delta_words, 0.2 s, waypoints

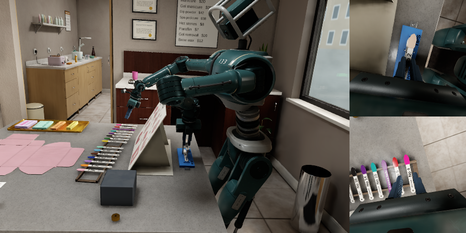R -273 470 1600, -35 94 2, 5 0 100, 28. L 81 464 1176, -1 96 27, 100 0 5, 12. Base. Camera 547, 1 28 96, 100 -5 0

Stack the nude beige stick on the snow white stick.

R right 0 L down 23 ccw 1 close 12 B500500500
